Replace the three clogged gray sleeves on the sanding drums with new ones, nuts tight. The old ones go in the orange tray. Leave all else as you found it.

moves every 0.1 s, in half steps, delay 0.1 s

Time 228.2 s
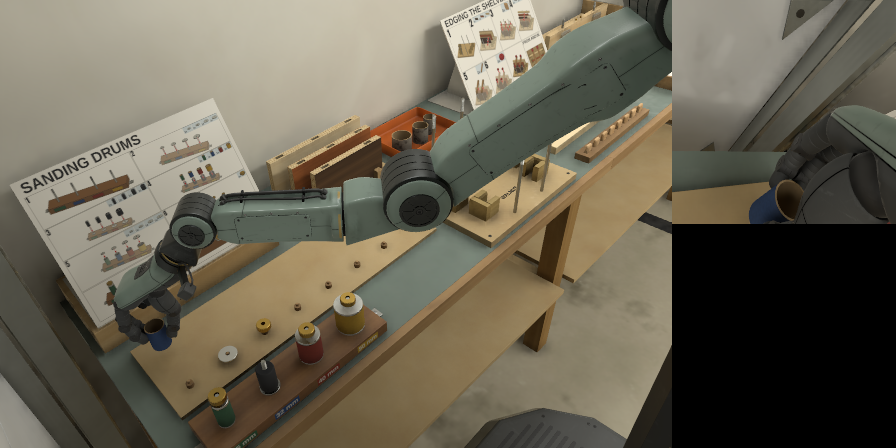C539 R400683411498600500400498498029t520532649i530581650m508581650r487549571e517621415

R500474500r500501498
R500490500
Rr500502499
hold
hold
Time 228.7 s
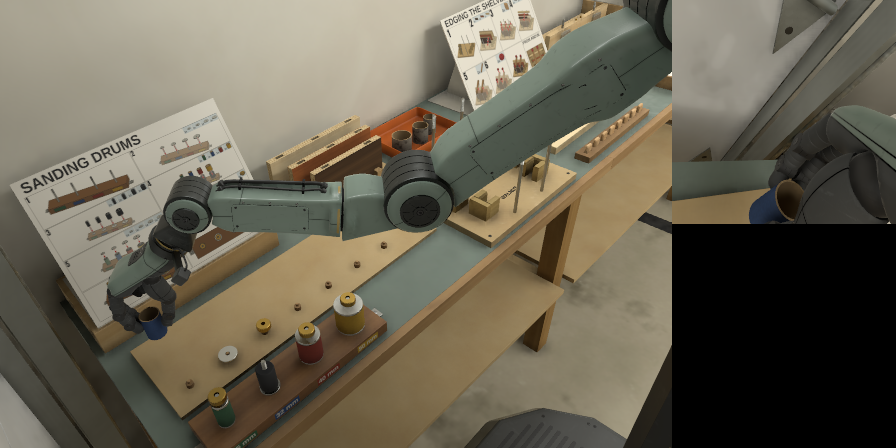C539 R400677411498600500400498498029t519532649i531580650m508581650r486551568e517621415

R500490500e498490499
R500472500e498472499
R500460500e500458500
R502458501e500458500
R502468501e500466500
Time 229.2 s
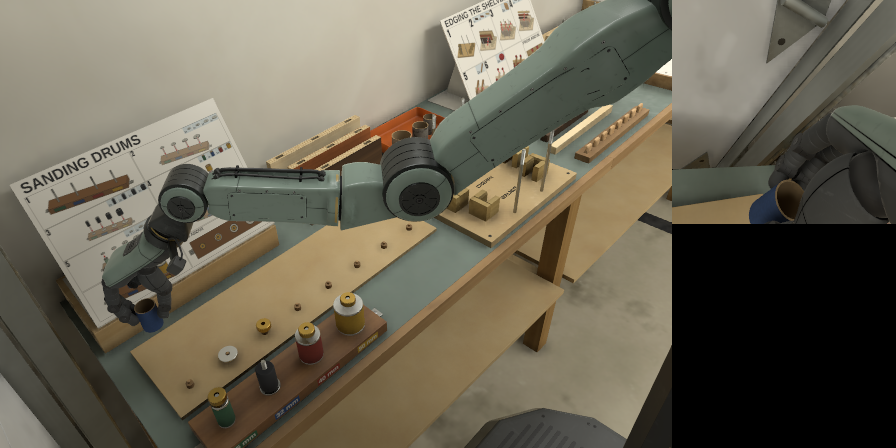C539 R400672411498600500400498498029t519532649i531580650m508581650r486552568e517616415

R500482500e498480499
Re498494499
R500500500
hold
hold
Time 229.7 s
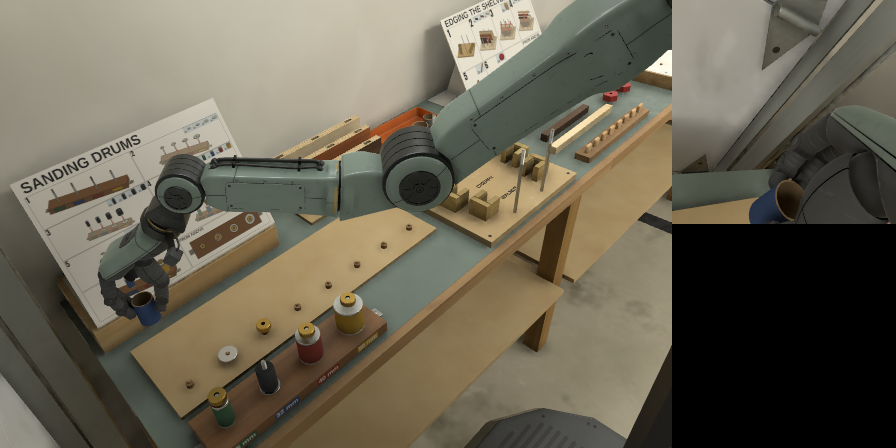C539 R400668411498600500400498498029t519532649i531580650m508581650r486552568e517611415

R529498488
R557500474
R576502466
R584498462
R592500456t502510498r500500499
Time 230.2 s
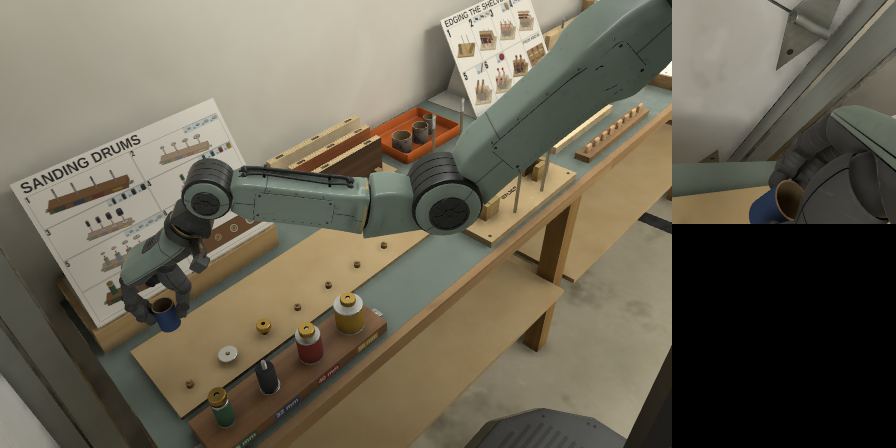C539 R413667405497600500400497498029t519532649i531580650m508581650r486552568e527622413

R599502452
R606502450499502496500
R611502449
R608510451
R596520455
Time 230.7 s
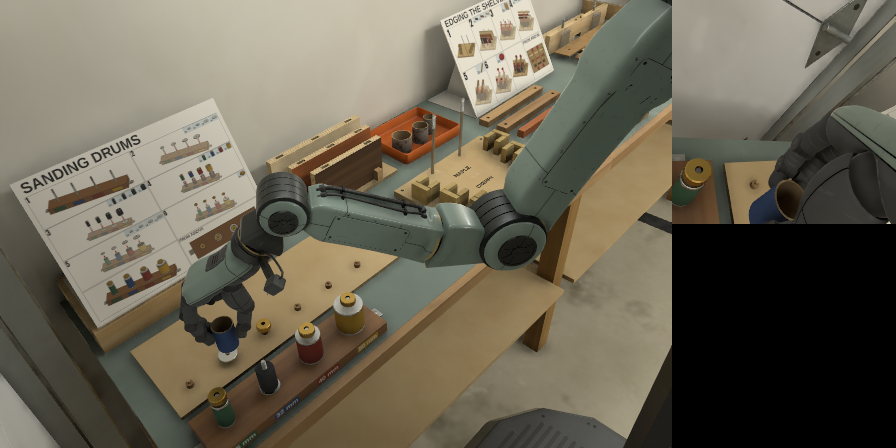C539 R441667392498600500400498499029t520532649i531580650m508581650r487552567e550638409

R559536473
R522544490
R503530499
R500512500
hold
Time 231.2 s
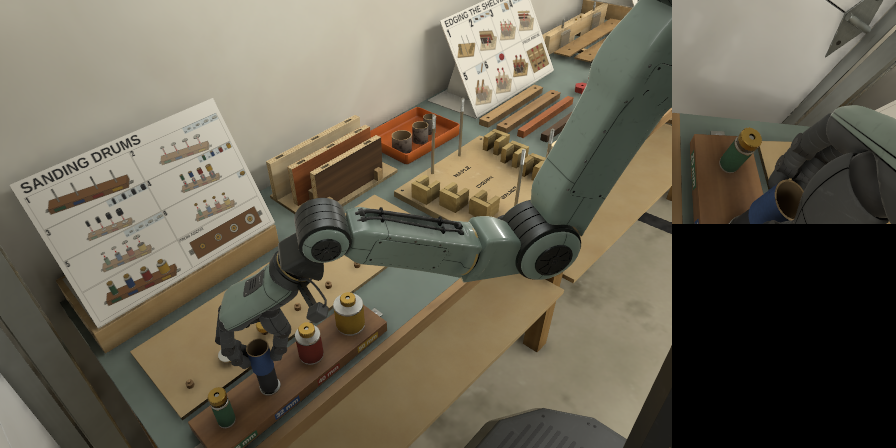C539 R451675387499600500400499499029t520532649i531580650m508581650r487552567e563643408

hold
hold
hold
R499502502
R499504502
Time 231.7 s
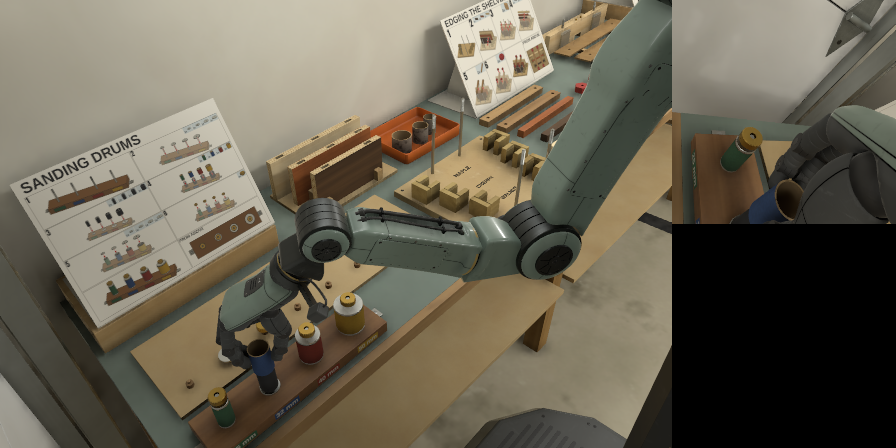C539 R452675387499600500400499499029t520532649i531580650m508581650r487552567e563643408

R502506501500508500500
R502506501499518502500
R500504500499522502500
R501502498500522500500
R501502498502522501500
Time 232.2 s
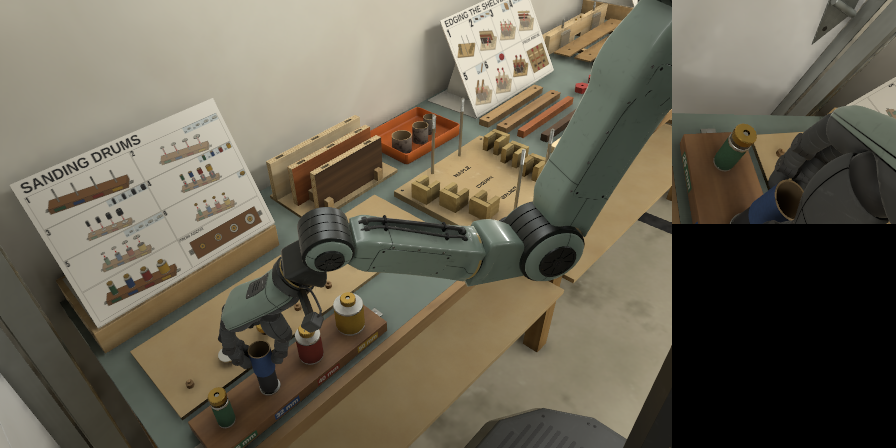C539 R452677387498600500401498512029t520532649i531580650m508581650r487552567e564644407

R500502500502520501500
R500502500500512500500
hold
hold
hold
R500514500
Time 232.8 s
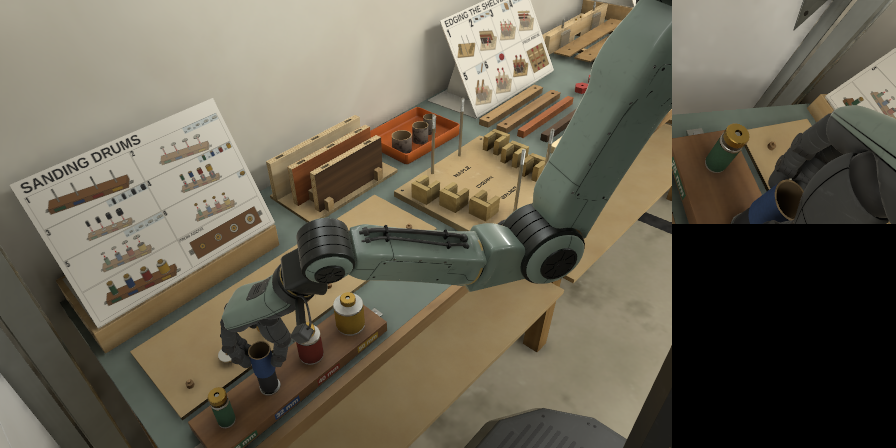C539 R452677387498600500403498524029t520532649i531580650m508581650r487552567e563643406

R500528500
R500536500
R500536500
R500534500
R500530500
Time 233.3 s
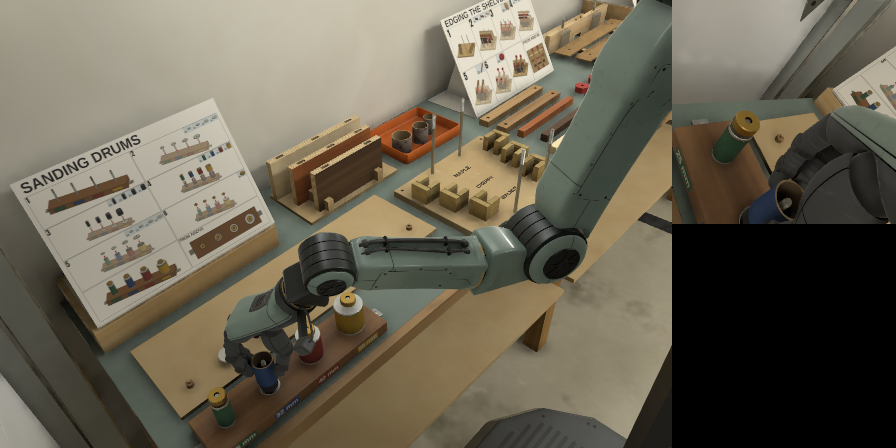C539 R452684387499600500403499524029t520532649i531580650m508581650r487552567e565644406

R500518500
R500506500t500509498m499495498
hold
hold
Rt500507498i499497499m500497499
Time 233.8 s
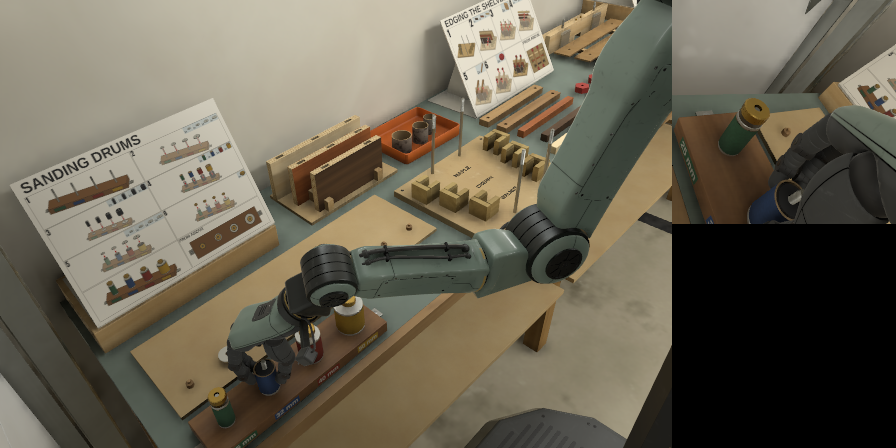C539 R452689387498600500403498524029t520532649i531580650m508580650r487552567e565644406

Rt500502500i500499500m500499500
Rt501500500i500501500m500501500
R500496500t500499500
R500484500i500501500m500501500
R499464502t500499500i500501500m500501500
R494436504500496500500t500497500i500503500m500503500
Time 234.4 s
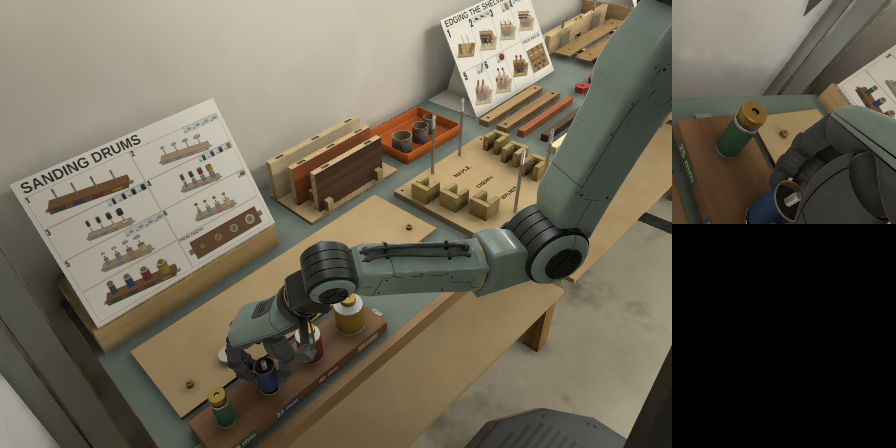C539 R452686387498600500403498524033t520530649i531582650m508582650r487552567e565644406

R486420512500490500500t500496500i500504500m500504500
R463442536500472500500i500503500m500503500
R439478558501456498500i500501500r500499501
R428500567500450500500r500498506
R428512567500448500500r500497508
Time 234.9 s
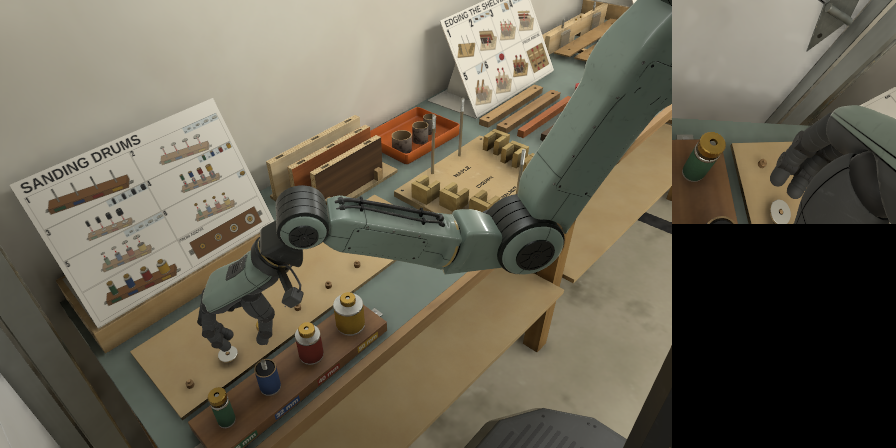C539 R442673396499600500400499499040t520526649i531586650m508586650r487551568e557641409

R442542555499458502500r500497508
R458572539497470501500r500499506
R479580520499484502500r500500504
R493568508
R502544501
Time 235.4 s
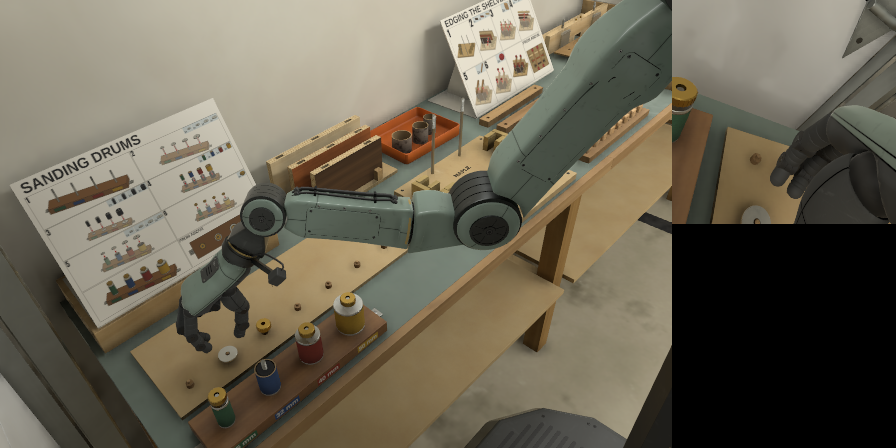C539 R430686407499600499405499470040t520526649i531586650m508586650r487548578e544635417

R502516501499500502500r500500501
hold
hold
hold
R501502498
R501506498t500501500
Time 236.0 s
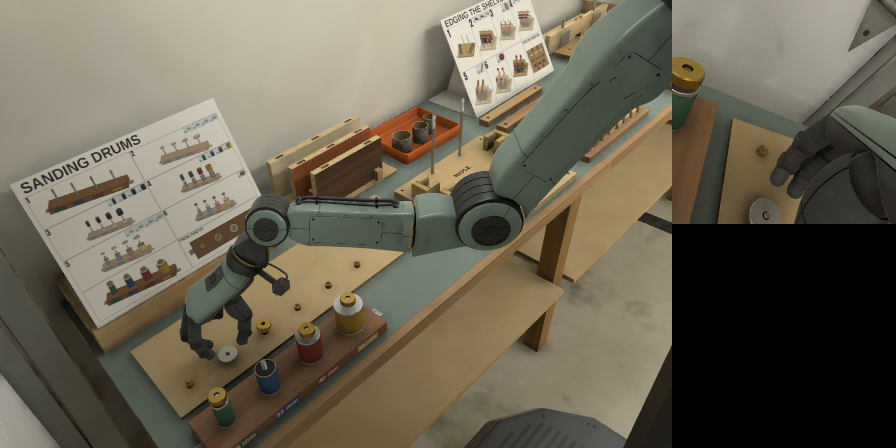C539 R430692407498600499405498470040t520526649i531586650m508586650r487548580e545635417

R500518500
R500526500
R500528500
R500524500
R500512500
